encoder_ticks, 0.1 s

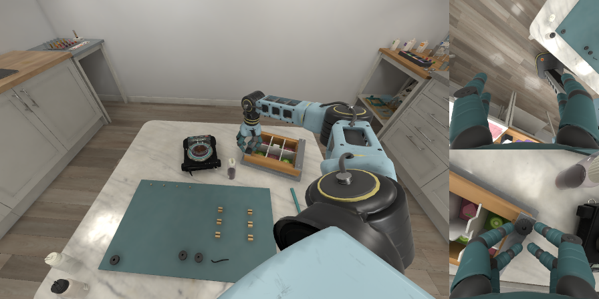R joints 54 73 -66 74 -97 77 126, 457 -521 92, 0 0 -100, 59 81 0, 30, tips 19 -23 131, 19 23 131, -19 13 128, -19 -10 128. L joints 169 69 -135 102 121 -115 109, 359 370 475, 0 0 -100, -19 -98 0, 112, tips 19 66 131, 19 -66 131, -19 -66 131, -19 66 131. Torso joints 811. Base. Head -43 46. Camera 112 -56 652, 51 -48 -71, -68 -73 0
2659,2880,1298,2891,947,2922,3479,30,19,-23,131,19,23,131,-19,13,128,-19,-10,128,3975,2828,515,3213,3420,735,3289,112,19,66,131,19,-66,131,-19,-66,131,-19,66,131,811,0,0,2048,1559,2566

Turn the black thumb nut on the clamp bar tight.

2662,2873,1297,2906,939,2926,3098,32,19,-24,132,19,24,130,-19,23,130,-19,-22,130,3976,2829,515,3213,3421,735,3290,112,19,66,131,19,-66,131,-19,-66,131,-19,66,131,811,0,0,2048,1559,2566
